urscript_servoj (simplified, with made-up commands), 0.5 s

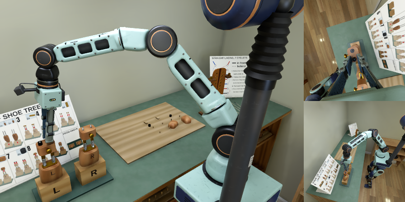R joints -24 40 32 69 -14 69 -38, 466 437 292, -1 16 -99, 100 0 -1, 21. Torso joints 438. Base. Camera -309 594 811, 69 -55 -47, -61 -79 3
servoj([-0.4108, 0.6942, 0.5544, 1.2109, -0.2438, 1.2045, -0.6584])
rq_move(216)
set_torso([0.438])
set_base([0.000, 0.000, 0.0000])

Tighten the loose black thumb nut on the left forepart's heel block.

servoj([-0.3973, 0.7660, 0.6410, 1.0977, -0.3149, 1.3412, -1.0882])
set_base([0.000, 0.000, 0.0001])
